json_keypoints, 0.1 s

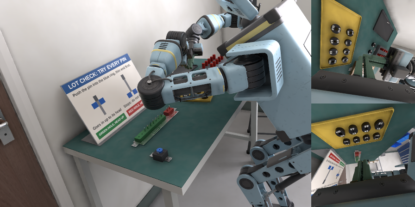R 445 -5 146, -19 74 -65, -96 -26 -1, 3. L 444 24 164, 17 -61 -77, 20 -75 63, 6. Base. Camera -161 1093 575, 56 -71 -44, -82 -55 -16
{"right": {"points": [468.6, -93.5, 223.2, 456.4, -1.9, 145.8, 434.3, -8.0, 145.5]}, "left": {"points": [424.4, 97.3, 256.4, 446.8, 14.4, 171.7, 441.8, 33.5, 155.5]}, "base": [0.0, 0.0, 0.000]}

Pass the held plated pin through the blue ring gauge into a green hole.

{"right": {"points": [468.6, -93.5, 223.2, 455.0, -2.3, 145.7, 435.7, -7.6, 145.5]}, "left": {"points": [424.4, 97.5, 256.6, 446.3, 16.6, 170.1, 442.4, 31.6, 157.4]}, "base": [0.1, 0.0, 0.000]}
